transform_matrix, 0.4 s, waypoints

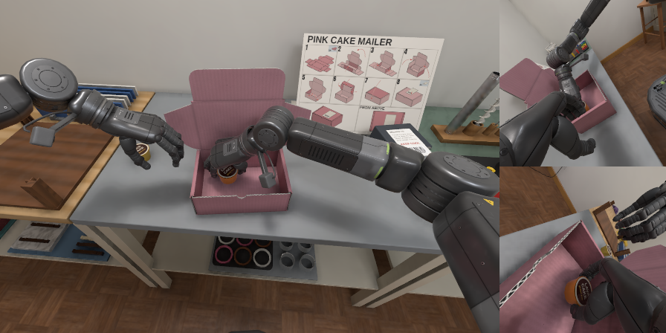R 562 32 794, 34 0 -94, -1 100 0, 53, tips 15 15 124, 22 86 129, 6 80 126, -10 41 57, -22 40 52. L 508 175 896, 1 -14 -99, -4 99 -14, 52, tips 15 -13 124, 21 -80 125, 4 -81 125, -13 -81 121, -27 -83 109. Base. Head -3 39. Camera 159 -3 1265, 67 -4 -75, -5 -100 1
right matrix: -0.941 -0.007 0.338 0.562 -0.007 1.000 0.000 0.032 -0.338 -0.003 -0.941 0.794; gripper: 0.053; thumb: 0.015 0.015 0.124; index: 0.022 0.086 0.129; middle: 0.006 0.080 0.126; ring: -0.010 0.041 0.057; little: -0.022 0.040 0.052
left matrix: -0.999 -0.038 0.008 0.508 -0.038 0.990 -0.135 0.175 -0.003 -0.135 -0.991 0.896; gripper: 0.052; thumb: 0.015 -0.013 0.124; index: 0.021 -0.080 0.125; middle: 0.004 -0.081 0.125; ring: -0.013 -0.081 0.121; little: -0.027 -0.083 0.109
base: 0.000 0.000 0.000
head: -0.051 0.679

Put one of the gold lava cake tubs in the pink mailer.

right matrix: -0.940 -0.006 0.341 0.562 -0.007 1.000 0.000 0.032 -0.341 -0.003 -0.940 0.791; gripper: 0.057; thumb: 0.015 0.012 0.124; index: 0.022 0.089 0.129; middle: 0.006 0.083 0.126; little: -0.021 0.041 0.052
left matrix: -0.999 -0.038 0.008 0.508 -0.039 0.990 -0.134 0.176 -0.003 -0.134 -0.991 0.896; thumb: 0.015 -0.014 0.124; index: 0.021 -0.080 0.126; ring: -0.012 -0.082 0.122
